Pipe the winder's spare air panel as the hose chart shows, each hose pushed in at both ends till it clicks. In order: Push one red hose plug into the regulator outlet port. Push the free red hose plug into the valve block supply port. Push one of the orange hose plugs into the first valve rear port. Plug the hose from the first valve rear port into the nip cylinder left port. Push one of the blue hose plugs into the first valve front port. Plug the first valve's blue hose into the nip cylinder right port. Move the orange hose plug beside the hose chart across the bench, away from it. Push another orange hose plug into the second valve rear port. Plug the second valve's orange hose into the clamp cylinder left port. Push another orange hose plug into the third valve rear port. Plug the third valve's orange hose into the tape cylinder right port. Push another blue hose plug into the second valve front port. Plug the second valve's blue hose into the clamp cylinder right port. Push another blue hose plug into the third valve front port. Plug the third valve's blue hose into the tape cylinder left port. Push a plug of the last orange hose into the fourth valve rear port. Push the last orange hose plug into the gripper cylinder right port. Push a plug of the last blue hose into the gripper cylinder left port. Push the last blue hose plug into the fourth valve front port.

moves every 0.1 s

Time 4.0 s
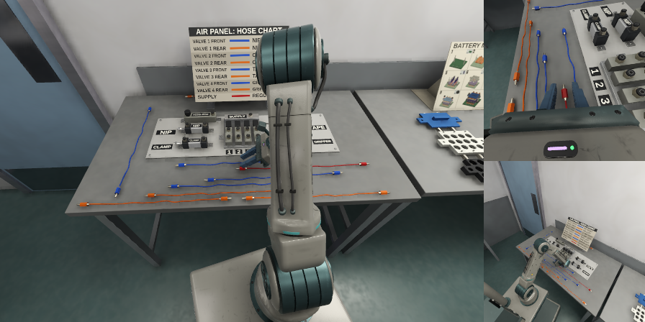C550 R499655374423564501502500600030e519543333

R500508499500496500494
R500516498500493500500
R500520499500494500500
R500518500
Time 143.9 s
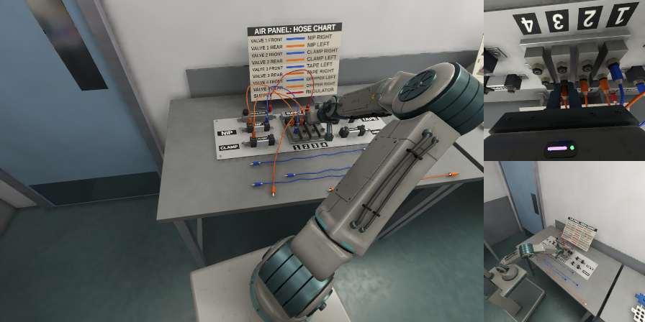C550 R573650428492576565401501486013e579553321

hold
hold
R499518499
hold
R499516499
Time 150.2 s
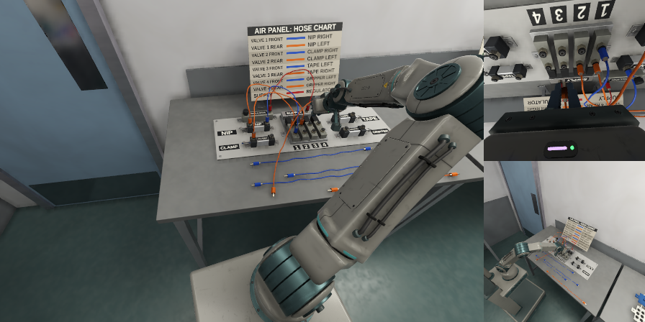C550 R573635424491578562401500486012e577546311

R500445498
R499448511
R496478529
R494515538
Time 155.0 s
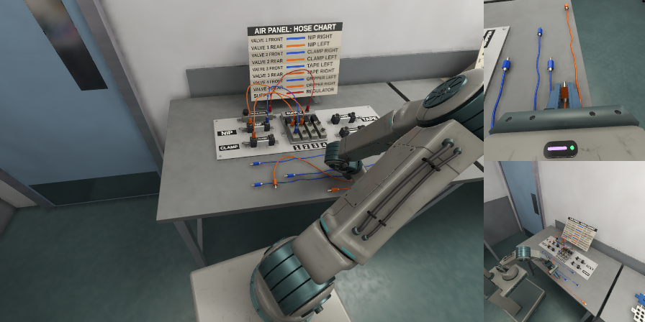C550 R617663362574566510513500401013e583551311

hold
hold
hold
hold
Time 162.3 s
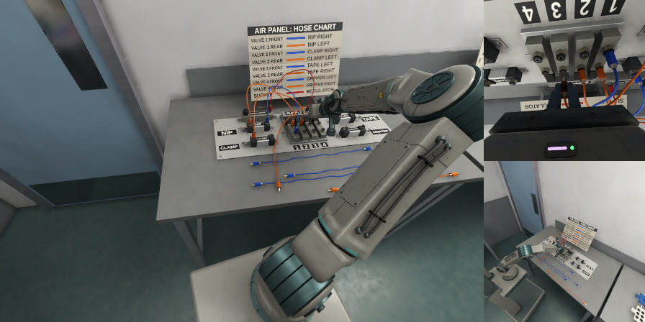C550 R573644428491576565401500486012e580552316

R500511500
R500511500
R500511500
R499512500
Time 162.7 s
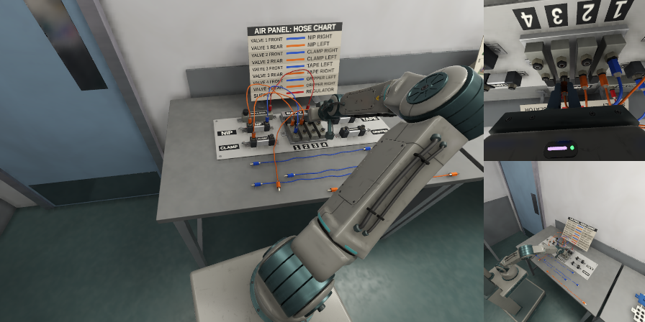C550 R573648428491575565401500486012e580553318

R499514500
R499516500
R499520500
R499519500
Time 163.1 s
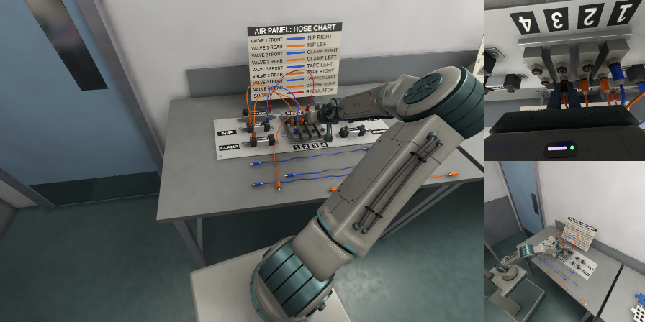C550 R573650429491574567401501486012e581554320

R499516500
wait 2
R499507500
R499499500
R499498500
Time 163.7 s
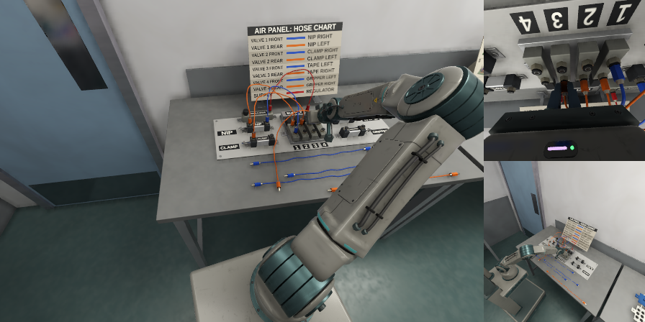C550 R573650428491575566401500486012e580554318

hold
hold
R498497500500499500512
hold
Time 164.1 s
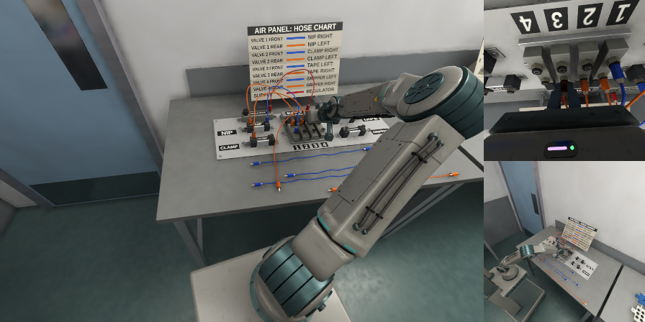C550 R573650428491576565401500486023e580554318

hold
hold
hold
hold
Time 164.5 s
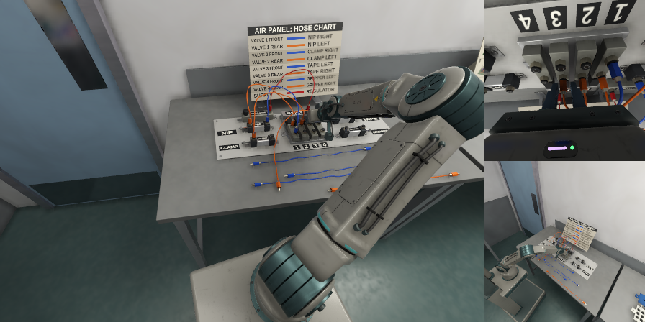C550 R572649428490576565401500485024e581554318

R502490490500500500506
R504479478
R507470463
R509469455501499499500
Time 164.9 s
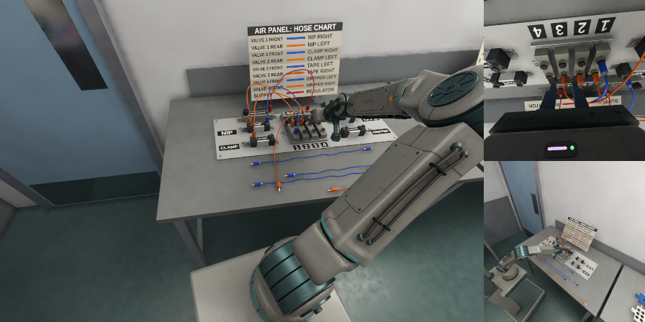C550 R574640417491576565401501486030e581548309

R510474453502494490500
R510480456503488480500
R507484462504481471500
R506486468505477466500
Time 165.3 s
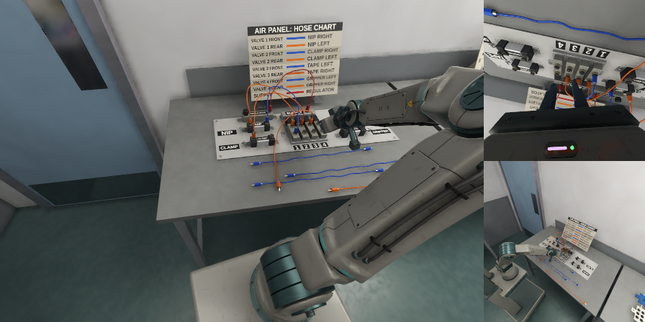C550 R578632400501573568410531468030e574537292

R506486471505474464500
R504485474505472464500
R505484475505472465500
R504483476505471466500
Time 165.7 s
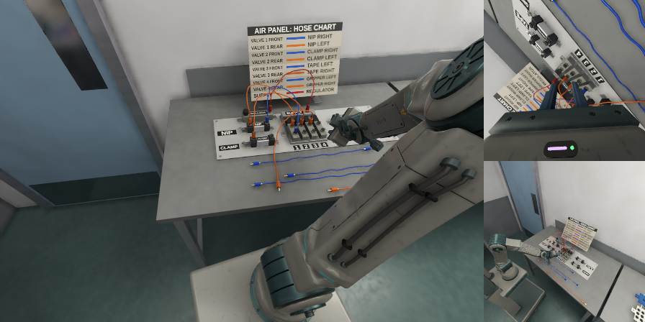C550 R580626390509565576455570445030e557528286

R503483477504471466500
R502483476503470466500
R498485476503469467500
R494488475503468469500
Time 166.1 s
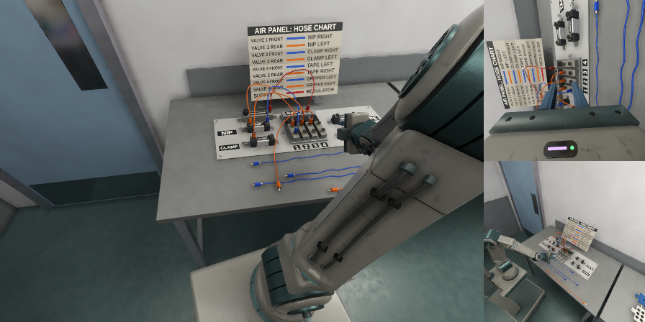C550 R580620380504557582517580443030e545523281

R490493474503467471500
R488496474503465472500
R485499475503463474500
R483502477503462476500
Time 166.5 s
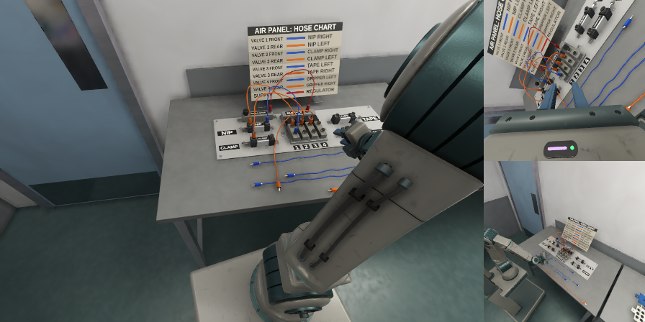C550 R575618369485556582570565469030e540522279

R482504478505461478500
R482505479506460480500
R482506481507459482500e525505497
R481507483507459483500e528506498
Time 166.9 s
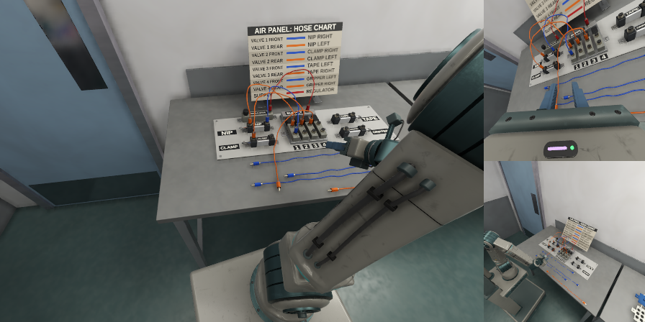C550 R567620361458557570589542520030e546523278

R481508484508458484500e529508500
R481508486508457486500
R481509488508457487500
R481509490508457488500
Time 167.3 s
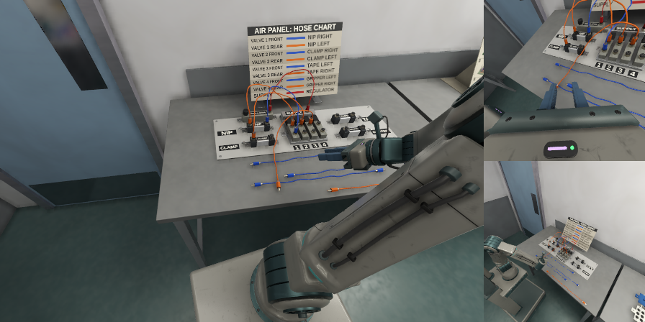C550 R559624355435561544567519572030e557527279

R480509491508457490500
R480509493507457491500e524512515
R481510495507456492500
R481511497507456492500
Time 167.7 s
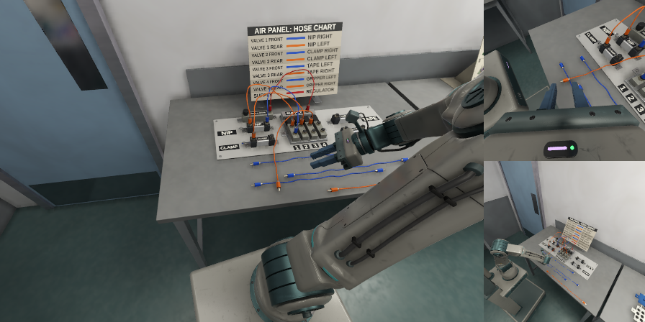C550 R551628352427567508514504599030e566531285

R480511499506455494500
R480511501505455495500
R481512502504455496500e512517535
R481514502503455497500e509519538
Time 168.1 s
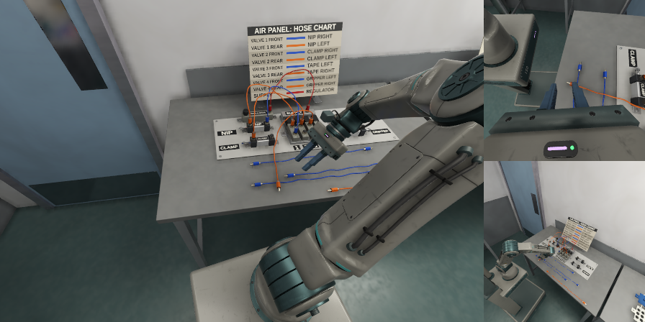C550 R543632353439573469452497588030e572537298

R481516502501455498500e505521542
R481518502499455498500e500523547
R483522502497455499500
R485525502495456500500
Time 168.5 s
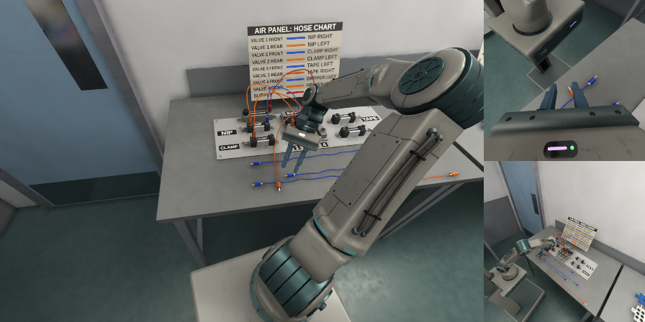C550 R536640353471573438409499542030e573547317

R488528502493459501500
R490530501492463501500e487534548
R494528500493477500500e492531537
R497523500494490500500
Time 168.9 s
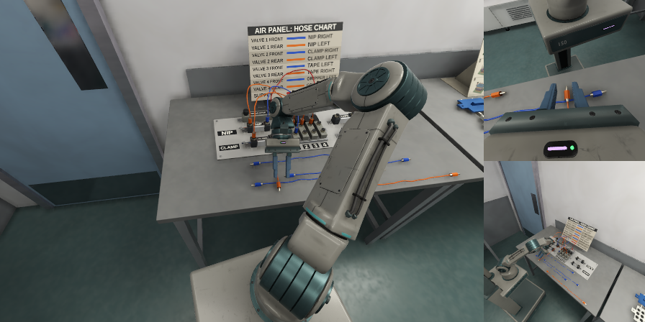C550 R533652353500566425400500500030e569560336

R500513500
hold
hold
hold
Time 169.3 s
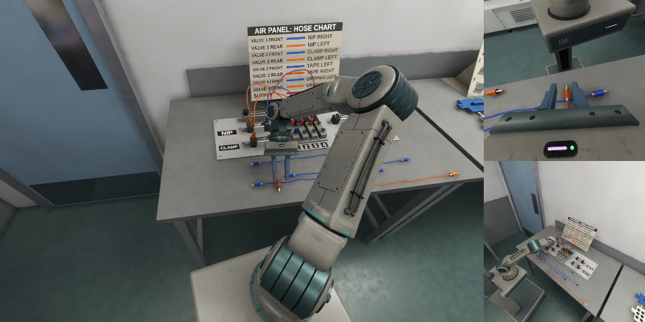C550 R533654354500564423400500500030e568563339

R498509500500500500494
R496517501
R497521501
R499519501
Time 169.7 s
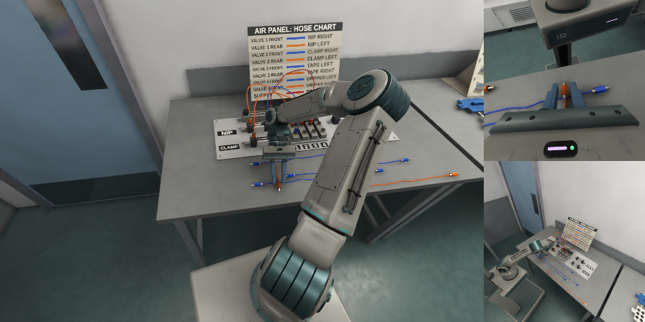C550 R532661354500564423400500500024e568567341

R501515499
R500510500
R500505500
R500503500501500500476
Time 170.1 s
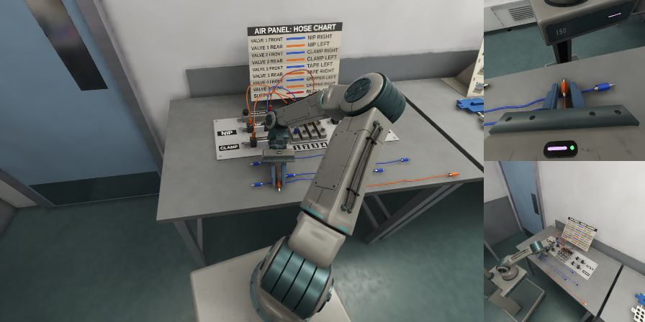C550 R532664354500564423400500499024e568569343

hold
hold
hold
hold
R501503500
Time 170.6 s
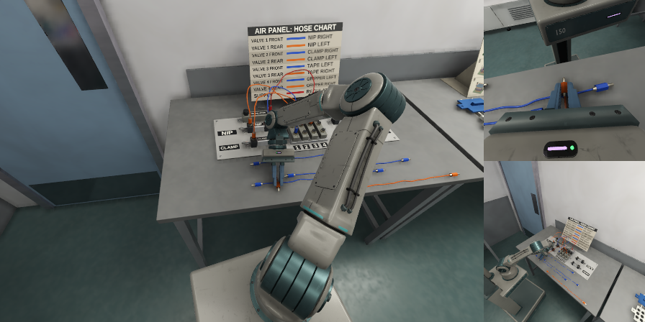C550 R531664354500564423400500500012e568569343

hold
hold
R504489504e503494494
R508474508503500500500e503485487
R515459513506500500500e502472478
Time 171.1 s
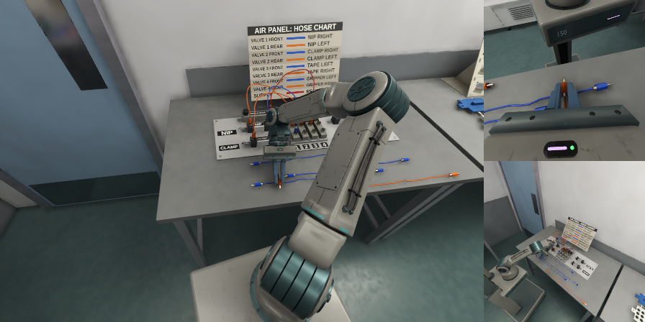C550 R533659355500565424400500499012e569567341

R521454517509499500500e501467472
R529452522513499500500e502466468
R537454526516499500500e503468465
R544458528518498500500e504472465
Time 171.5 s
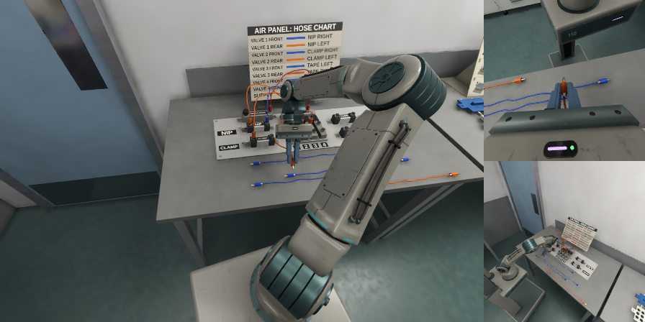C550 R544640364501578437400500498012e569553328

R548463529520498500500e506477466
R551468530522498501500e508481467
R554471531524498501500e509485468
R556475531525497501500e511490469
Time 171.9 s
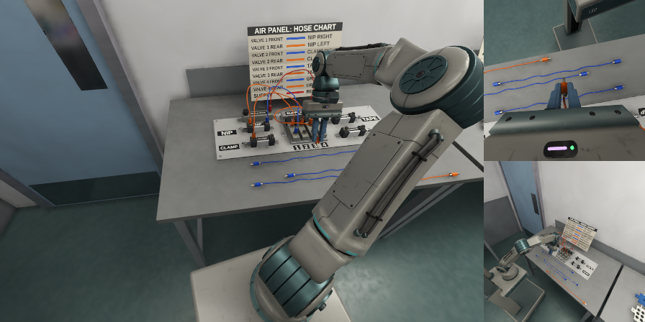C550 R564626376501593463400499496012e572545315

R558478532526497501500e514494471
R558481532526498501500e517498474
R559483533526498501500e521503477
R558486536526497502500e524510481
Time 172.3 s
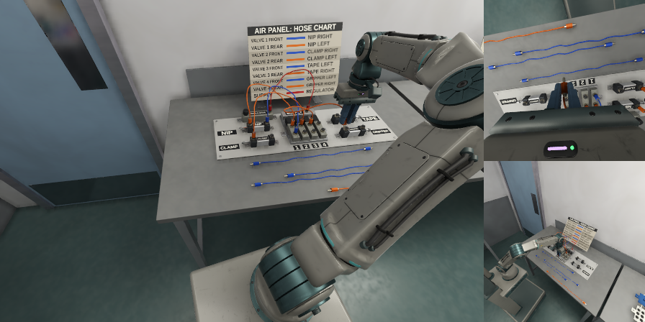C550 R588618390500600499400500492012e579544304

R558488538527497502500e527516486
R556492541526498503500e530524492
R553496544525498503500e532531500
R548504550523498503500e531538510
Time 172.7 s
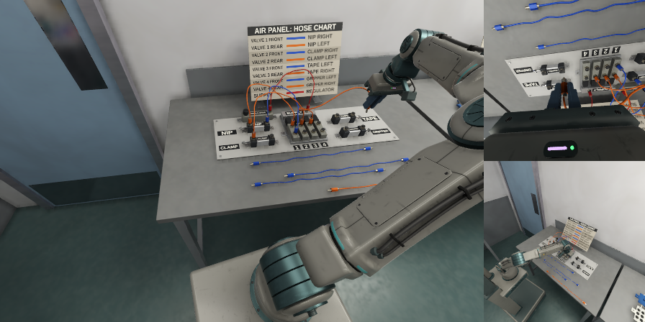C550 R611613406496594534401500489012e591553301

R541512554522498502500e528543518
R528524557520498502500e523546524
R515534556518499502500e517546527
R505540551514499502500e511544528
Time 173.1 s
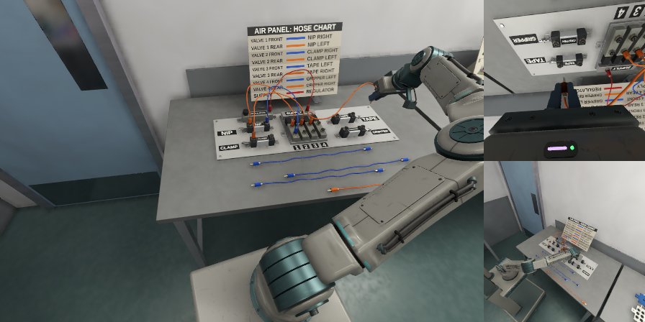C550 R624621427492581558401500486012e600572310

R501540544510499501500e505540529
R499538535e500536528
R498535528
R496530519
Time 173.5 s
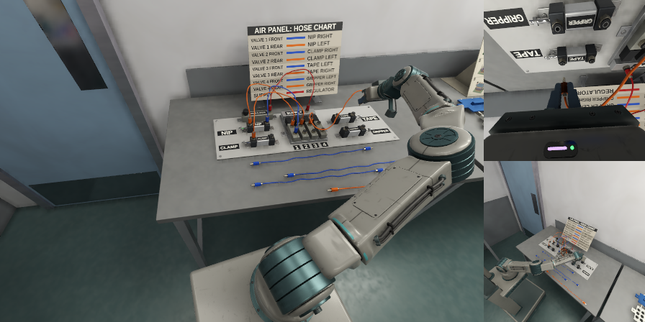C550 R626635442491576565401500486012e601586321

R497523512
R498513505
hold
hold
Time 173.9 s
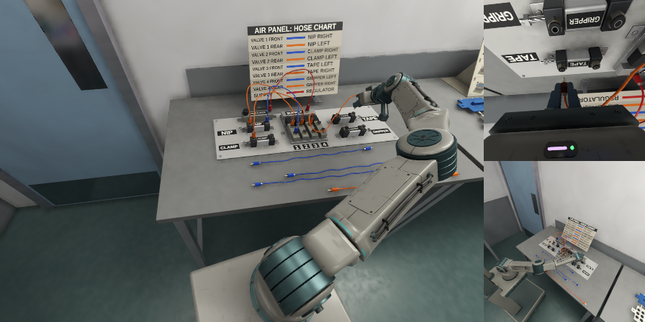C550 R625641445491576565401500486012e600590325

hold
R502505500
R503510500
R502512500
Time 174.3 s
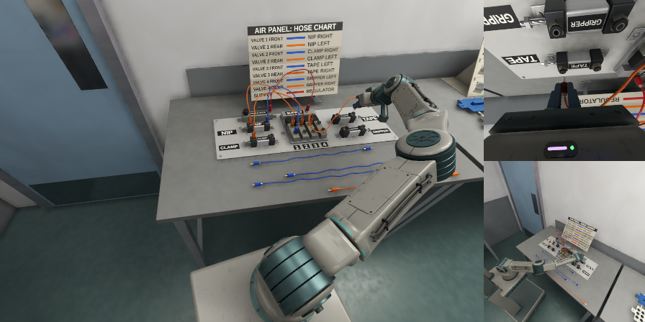C550 R625643445491576565401500486012e601591325

R500510500
R500510499
R500511500
R500511500
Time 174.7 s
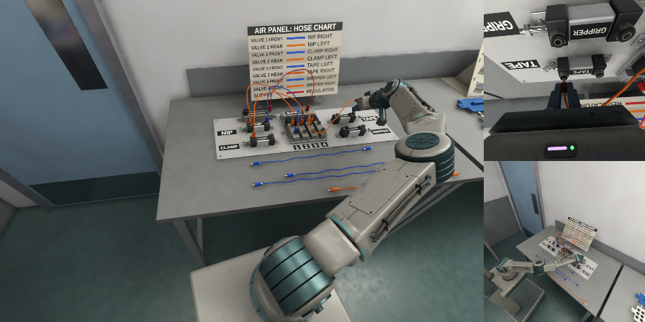C550 R626647445491575565401500486012e601593325

R499514501
R499518501
R499522501
R499522501
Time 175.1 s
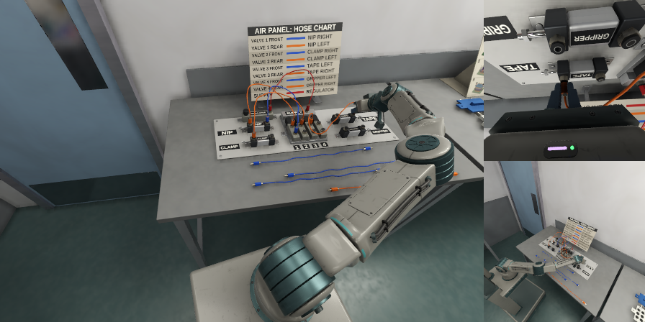C550 R626650446491574567401500486012e603595325

hold
hold
R499508500
R499500501
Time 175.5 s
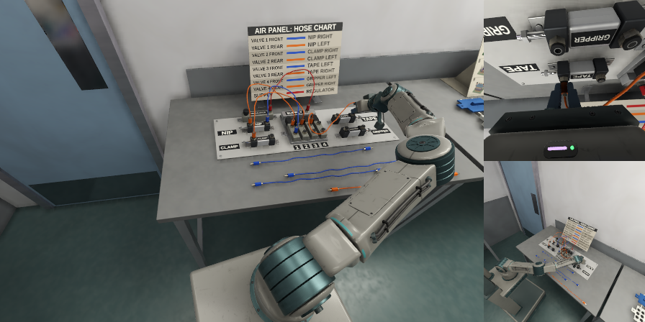C550 R626649445491574566401500486012e602594325

R499498501
hold
hold
R499498500501500500512
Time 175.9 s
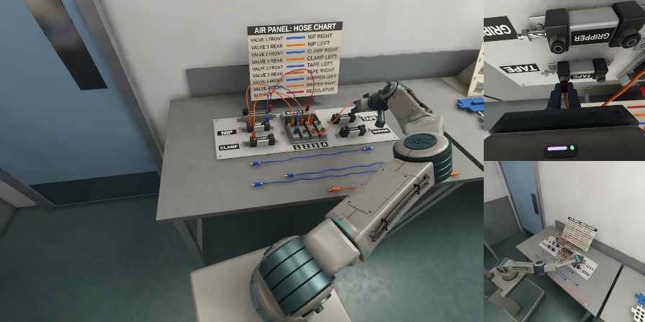C550 R626649445491576564401500486012e601594326

hold
hold
hold
hold
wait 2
